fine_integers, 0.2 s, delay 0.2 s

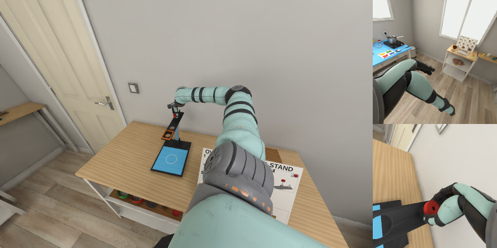R 438 -638 275, -1 1 -100, 80 -60 -2, 30, tips 13 19 104, 18 61 105, 3 62 106. L 433 301 602, 64 -40 -65, -43 -89 13, 81, tips 13 10 103, 18 -89 104, 3 -89 105. Base. Head -60 37. Camera 37 -76 722, 40 -69 -60, -87 -50 0
43768,-63752,27536,-27950,-13919,96,3043,1281,1856,10446,1767,6145,10512,326,6174,10584,43336,30135,60157,25662,-5081,11194,8060,1268,1027,10333,1783,-8898,10428,339,-8947,10526,0,0,0,-10486,6457

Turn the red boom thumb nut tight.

43902,-63945,27584,-31359,-394,52,1456,1390,3008,10142,1771,5316,10368,317,5430,10347,43350,30104,60157,25652,-5079,11185,8060,1267,1024,10334,1784,-8896,10429,339,-8945,10527,-1,-1,-1,-10481,6456
